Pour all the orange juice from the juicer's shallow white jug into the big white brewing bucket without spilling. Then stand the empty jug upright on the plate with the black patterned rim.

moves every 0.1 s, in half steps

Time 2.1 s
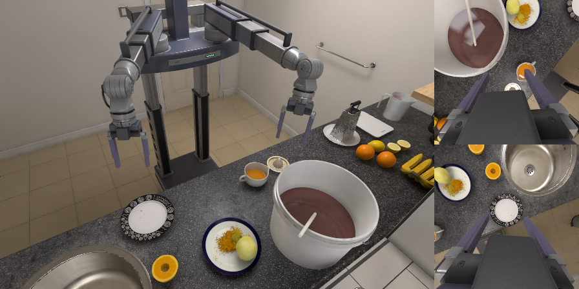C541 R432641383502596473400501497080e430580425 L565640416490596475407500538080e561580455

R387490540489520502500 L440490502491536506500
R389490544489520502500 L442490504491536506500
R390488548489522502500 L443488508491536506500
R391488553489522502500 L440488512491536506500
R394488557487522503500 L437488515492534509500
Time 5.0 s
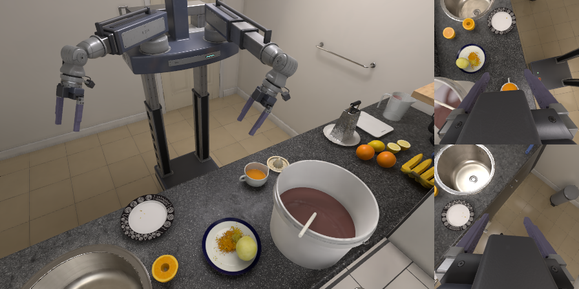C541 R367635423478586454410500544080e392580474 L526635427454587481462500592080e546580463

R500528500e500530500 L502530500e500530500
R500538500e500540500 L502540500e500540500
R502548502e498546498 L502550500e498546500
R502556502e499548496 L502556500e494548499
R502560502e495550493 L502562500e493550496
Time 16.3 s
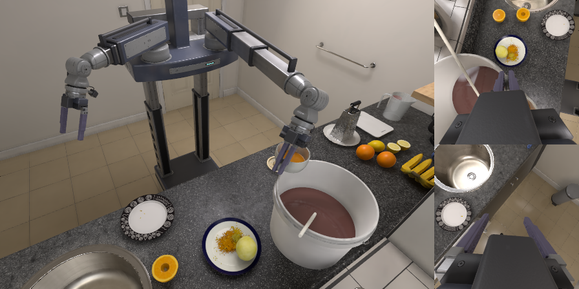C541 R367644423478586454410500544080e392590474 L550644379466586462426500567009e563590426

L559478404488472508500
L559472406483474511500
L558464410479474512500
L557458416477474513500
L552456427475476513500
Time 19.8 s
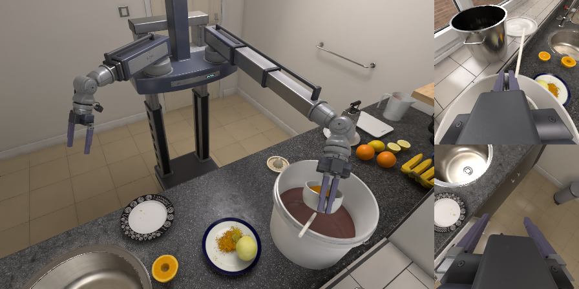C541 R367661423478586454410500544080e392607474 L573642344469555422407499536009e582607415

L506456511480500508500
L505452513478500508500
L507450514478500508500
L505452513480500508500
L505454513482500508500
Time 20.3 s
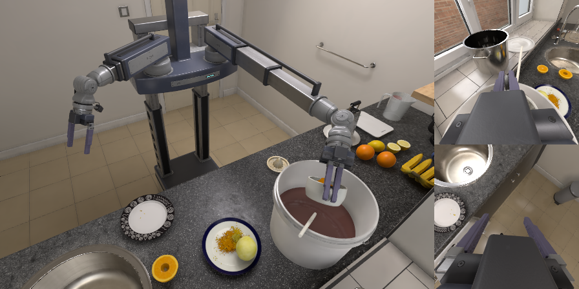C541 R367661423478586454410500544080e392607474 L574631346466538414407500536009e584607422

L505454513482500508500
L507454516480498506500
L506452518480498506500
L506452518480500508500
L506452518482500508500
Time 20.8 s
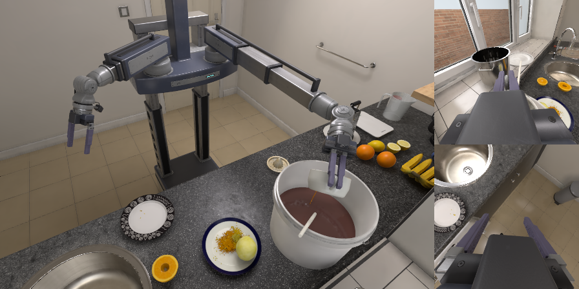C541 R367661423478586454410500544080e392607474 L576621349465521409407500536009e586607429

L506452518482500508500
L506452520480500506500
L508450520480500506500
L508450522480500508500
L510450522480500508500
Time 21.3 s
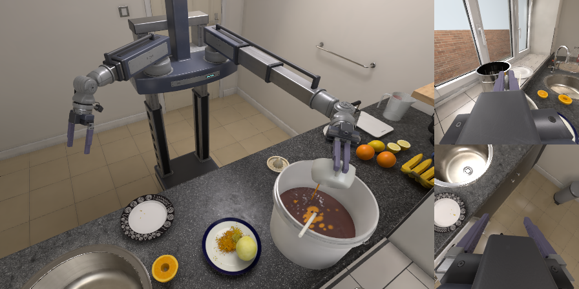C541 R367661423478586454410500544080e392607474 L577609354464503407407500536009e588607434

L510450522480500508500
L510450522480500508500
L507452524480500508500
L507450524480500506500
L507450524480500506500
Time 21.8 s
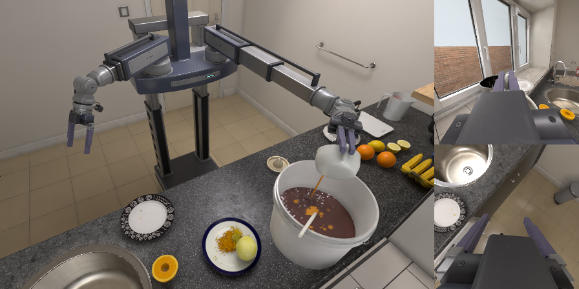C541 R367661423478586454410500544080e392607474 L580598359465485408407500536009e589607438

L509450524480500508500
L511452527480500508500
L511452527480500508500
L511450527480500508500
L510448529478500508500
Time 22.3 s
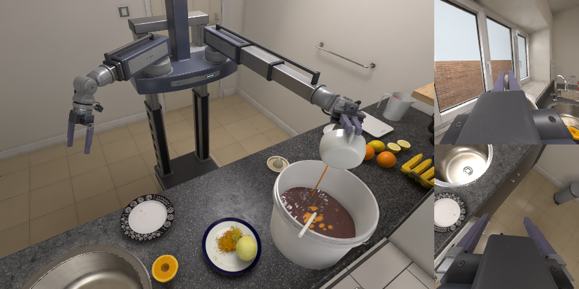C541 R367661423478586454410500544080e392607474 L582587365466467412407500536009e590607441

L511444533476500509500
L515438538473498511500
L517430544469500512500
L519428547465500513500
L519432547467500513500
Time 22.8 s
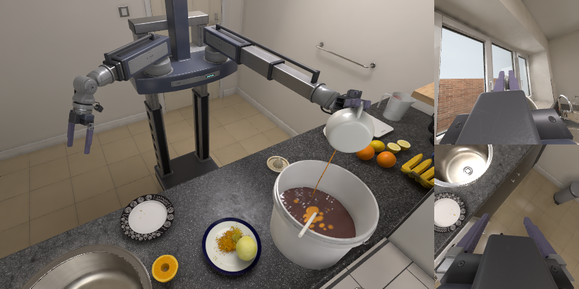C541 R367661423478586454410500544080e392607474 L586573374471444423407500536009e591607444

L516440542469500512500
L513450537473500511500
L508462528480500508500
L506474520487500505500
L504484511491500502500
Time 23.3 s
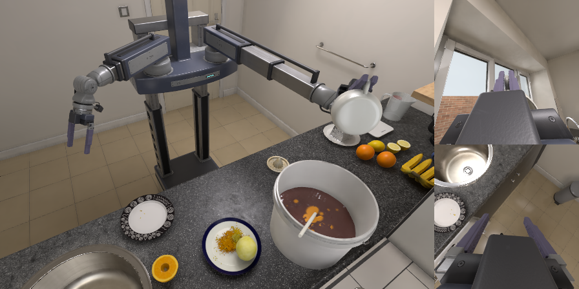C541 R367661423478586454410500544080e392607474 L588562382476428435407499536009e590607444

L503490507
L502494502498500502500
L500496502
hold
hold
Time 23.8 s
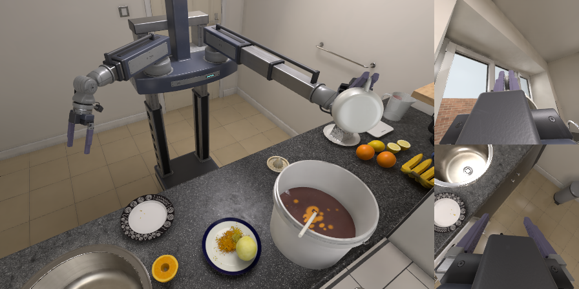C541 R367661423478586454410500544080e392607474 L589562382476426437407499535009e590607443

hold
hold
L498500500500500498500
L495506495503500496500
L493516486509500496500
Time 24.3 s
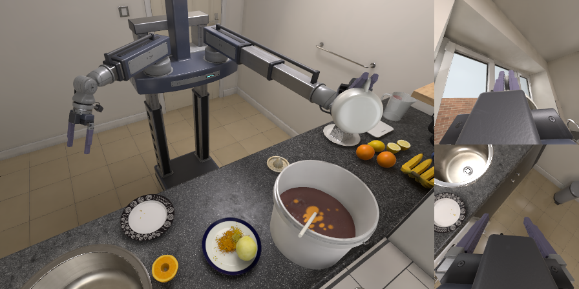C541 R367661423478586454410500544080e392607474 L588562382476427436407500535009e590607443

L492526478516500493500
L488540469522500490500
L485552462529500490500
L483564456535500487500
L482572451538500485500
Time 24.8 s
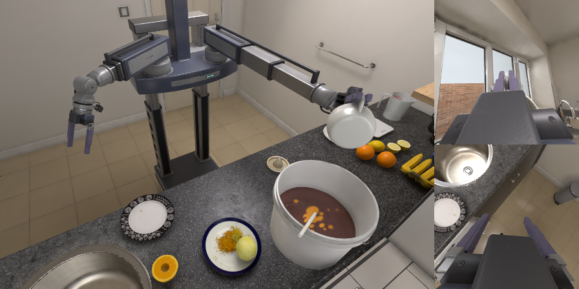C541 R367661423478586454410500544080e392607474 L585573374470444422407500536009e590607444

L480578449538500485500
L478580450538500485500
L471584453540500486500
L464586458540500486500
L451588463538500485500
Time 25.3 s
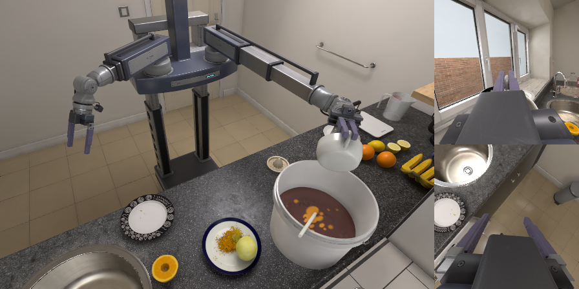C541 R367661423478586454410500544080e392607474 L579593361465476409407500536009e588607440

L440588467538500484500
L426588472538502485500
L417584478535502487500
L400574487531504488500
L395558496525504489500
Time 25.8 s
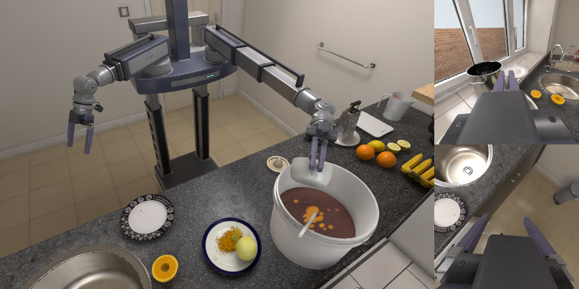C541 R367661423478586454410500544080e392607474 L560613355463509408407500537009e572607435

L386538507518504494500
L383524512511502496500
L381524514511504496500
L383530510514504493500
L387540505518504492500
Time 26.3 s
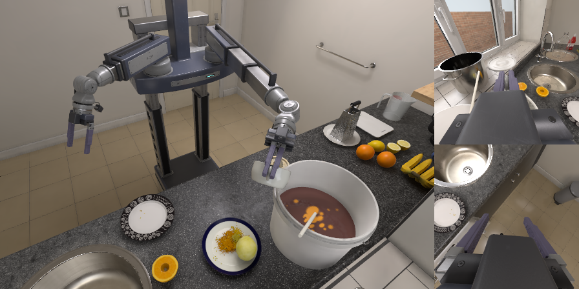C541 R367661423478586454410500544080e392607474 L531622356461523411408500540009e548607436

L387546503520504490500
L389552501522504490500
L393554502525504489500
L393558502527504487500
L393560504527502487500
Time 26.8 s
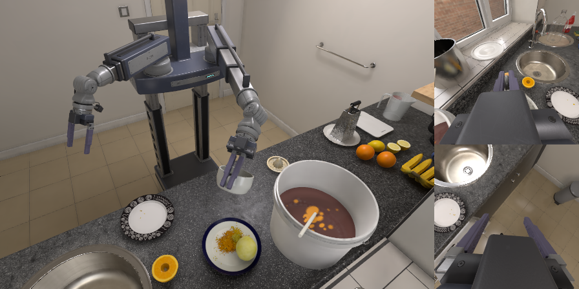C541 R367661423478586454410500544080e392607474 L503634356462543418410501543009e524607433

L393560504529502488500
L392560506530504486500
L394558506530504486500
L394556508530504486500
L391554512530502486500
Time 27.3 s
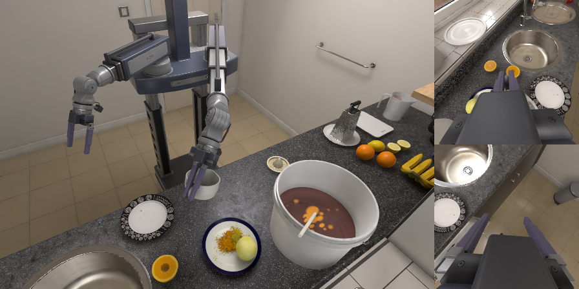C541 R367661423478586454410500544080e392607474 L477649357466566432411500545009e498607425

L391550514530504484500
L392546516528504485500
L390540516528504485500
L388532517525504489500
L386524519520504490500
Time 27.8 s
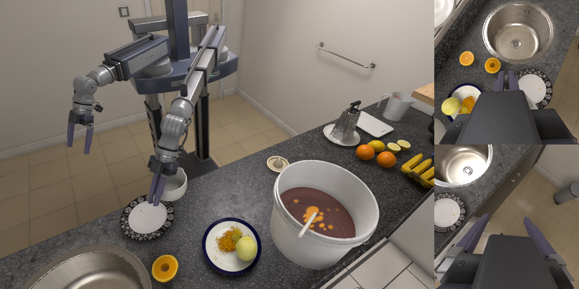C541 R367661423478586454410500544080e392607474 L449660361474583451412500547009e470607416

L390514516
L401504514505502497500
L416500511502504500500
L435498509
L456498505
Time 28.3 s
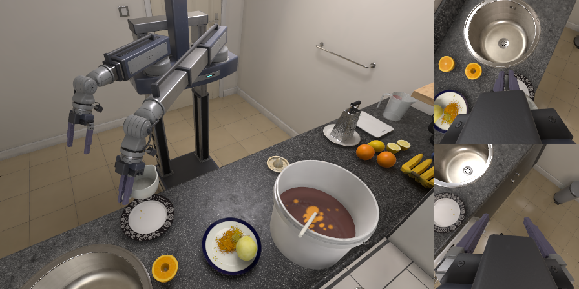C541 R367661423478586454410500544080e392607474 L426662363475586456413500550009e449607415

L472498504
L489498504
hold
hold
L502498500502500498500
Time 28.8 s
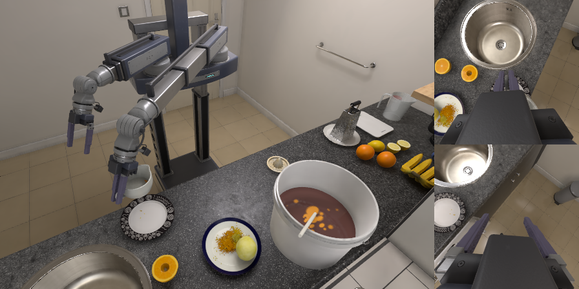C541 R367661423478586454410500544080e392607474 L422662364475586456413500550009e446607415

hold
hold
R502500502 L504500503
R502510502e500514500 L504510503e500514500
R502524502e500528500 L502522502e500528500
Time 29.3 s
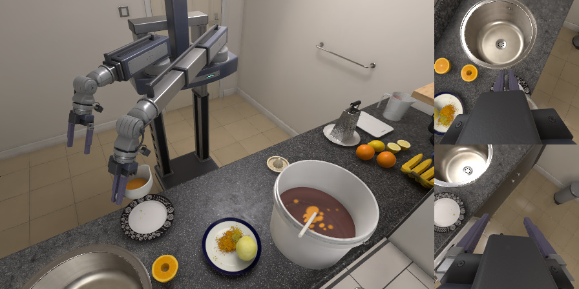C541 R367662423478586454410500544080e392608474 L422663364475587457413500550009e445608415

R502538500e498540498 L502538502e498540500
R502550500e497546495 L502550502e497546495
R502560500e496550491 L502560500e496550491
R502560500e495550493 L502560500e496550491
R502554500e498548498 L502554500e498548498
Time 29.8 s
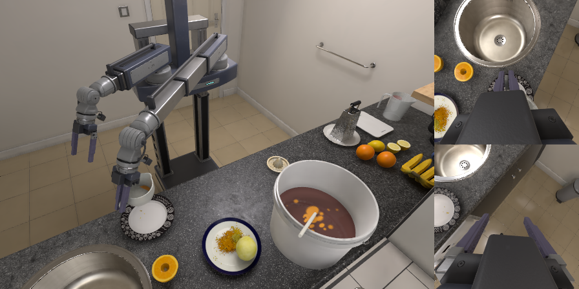C541 R367674423479587455410500544080e392619473 L422674364476587458413500550009e445619414

R502554502e500548500 L502554502e500548500
R502552502e500548500 L502552502e500548500
R502554502e498548498 L502552502e498548500
R502554502e498548498 L502552502e500548500
R502554502e498548498 L502554502e498548498
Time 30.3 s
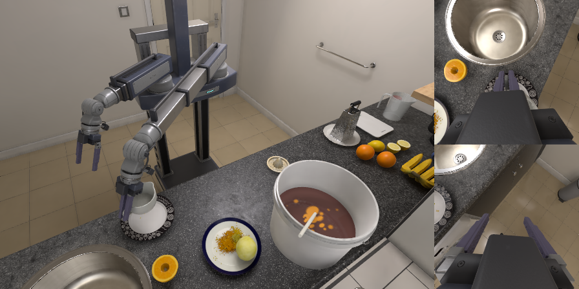C541 R367686423478587455410500544080e392632474 L422687364476587458413500550009e445632414

R502554500e498548498 L502554502e498548498
R502552500e498548498 L502552500e500548498
R502548500e502548502 L502548500e502548502
R502536502e503544507 L504536501e503544507
R502520502e503528505 L504520503e503528505
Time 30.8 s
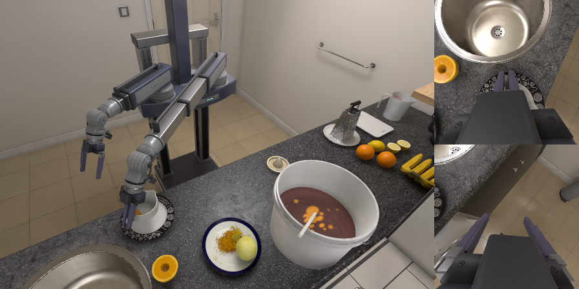C541 R367698423478586454410500544080e392644474 L422699364475587457413500550009e445644415

Re500510502 Le502510502
hold
hold
hold
R502500500 L502498502
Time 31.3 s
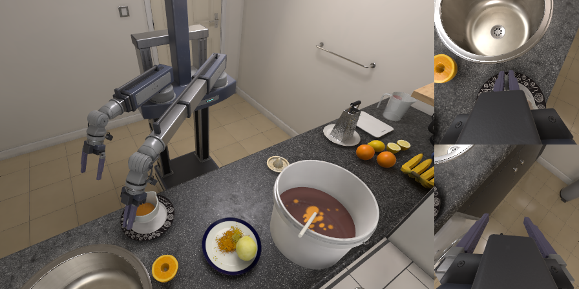C541 R367699423478586454410500544080e392645474 L422699364475587456413500550009e445645415

R502508500e500512500 L502508502e500512500
R502524500e500528500 L502524502e500528500
R502542500e498542498 L502540500e498542498
R502546500e500548500 L502546500e498548500
R502540502e500544500 L502540500e500544500
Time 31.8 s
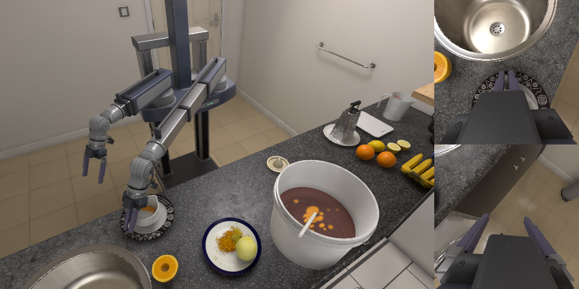C541 R367706423478586454410500544080e392652474 L422706364475587456413500550009e445652415

R502522502e500526502 L502522502e500526500
Re500510500 Le500510500
hold
hold
hold
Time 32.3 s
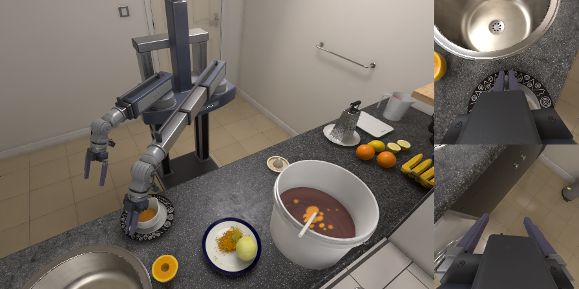C541 R367709423478586454410500544080e392655474 L422709364475587456413500550009e445655415

L502498502500500500540
L502498502500500500540
L502498500500500500540
L502498500500500500540
L502500500500500500540
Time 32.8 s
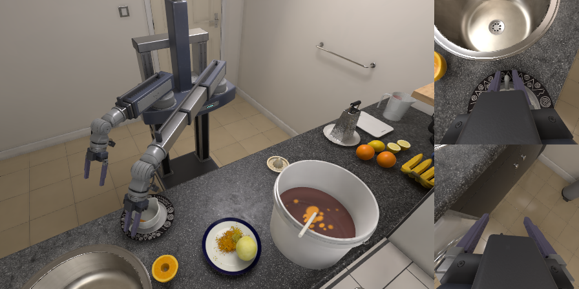C541 R367709423478586454410500544080e392655474 L422709364475586456413500550029e445655415

L502500502500500500533
L502498502
hold
hold
hold
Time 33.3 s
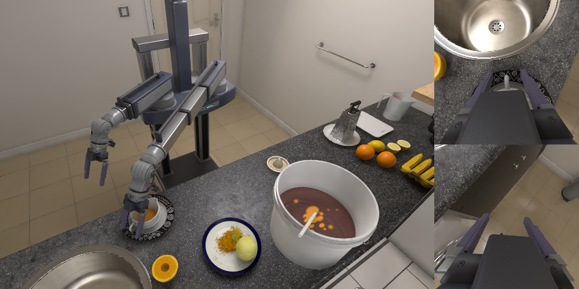C541 R367709423478586454410500544080e392655474 L422710364475586456413500550062e445655415

hold
hold
hold
R502492500 L502494500
R502482500e500484498 L502482500e498484498
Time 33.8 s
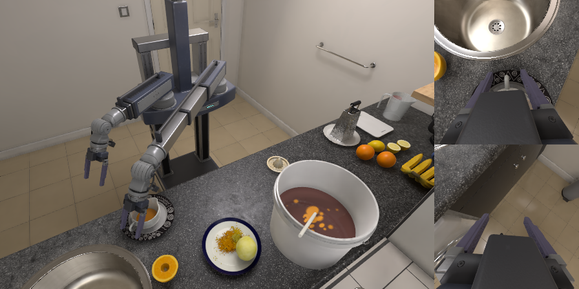C541 R367709423478586454410500544080e392655474 L422709364475586456413500550062e445655415

R502466500e500470500 L502468500e498470498
R502452502e500458502 L502452500e500458502
R502440502e503452507 L502440500e503452505
R500432500e502450509 L502432502e504450509
R502438500e501452504 L502438502e501452504
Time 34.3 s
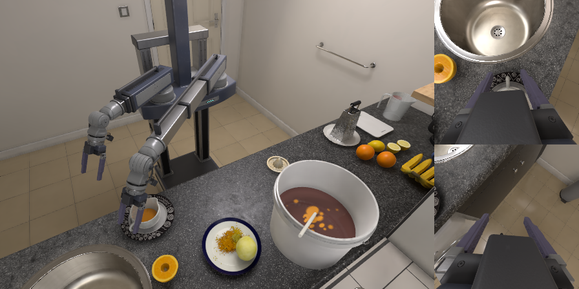C541 R367699423477585453410500544080e393645475 L422699364475586455413500550062e446645416

R502440500e502452502 L500440500e500452502
R502440500e500452500 L500440500e498452500
R500440500e500452502 L502440500e500452502
R502440502e500452502 L502440502e502452502
R502440502e502452502 L502440500e500452500
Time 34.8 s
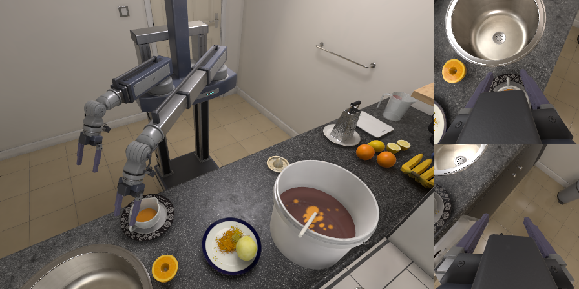C541 R367686423477585453410500544080e393633475 L422686364474586455413500550062e446633416

R502442500e500452500 L502442500e500452500
R502448500e497452495 L502450500e497452495
R502462500e497460493 L502462500e495460493
hold
hold
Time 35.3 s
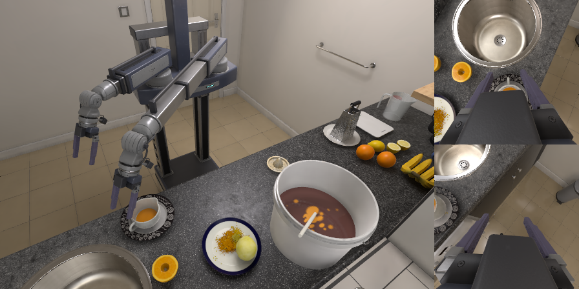C541 R367676423478586454410500544080e392622474 L422677364475587456413500550062e445622415

L502500502
hold
hold
hold
hold
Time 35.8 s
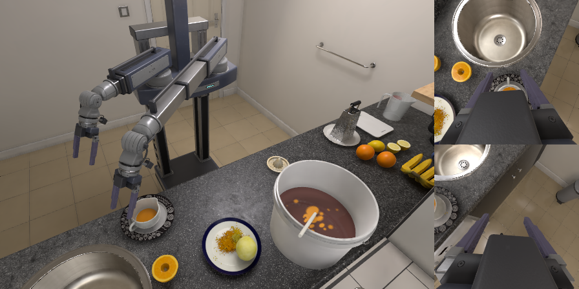C541 R367677423478586454410500544080e392623474 L422677364475587456413500550062e445623415

hold
hold
hold
hold
hold
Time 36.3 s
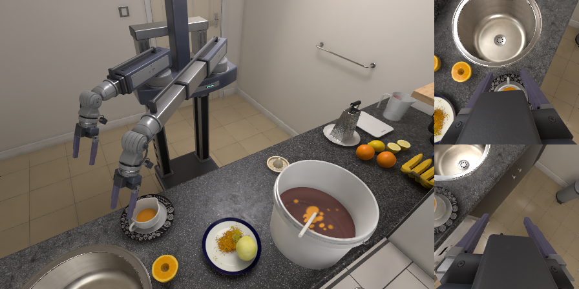C541 R367677423478586454410500544080e392623474 L422677364475587456413500550062e445623415

hold
hold
hold
hold
hold
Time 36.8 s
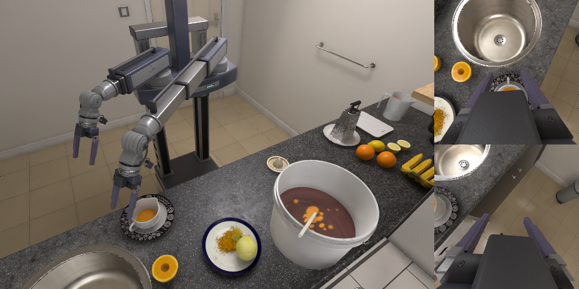C541 R367677423478586454410500544080e392623474 L422677364475587456413500550062e445623415

hold
hold
hold
hold
hold
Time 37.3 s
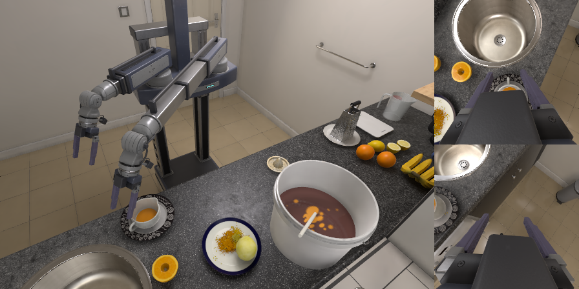C541 R367677423478586454410500544080e392623474 L422677364475587456413500550062e445623415

hold
hold
hold
hold
hold
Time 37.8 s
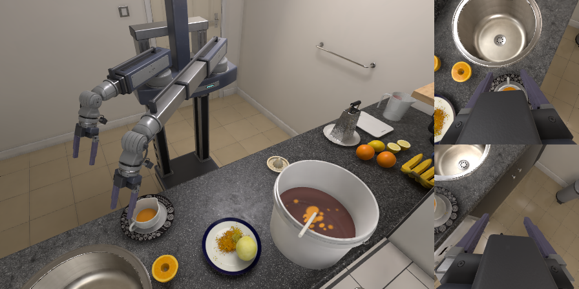C541 R367677423478586454410500544080e392623474 L422677364475587456413500550062e445623415

done
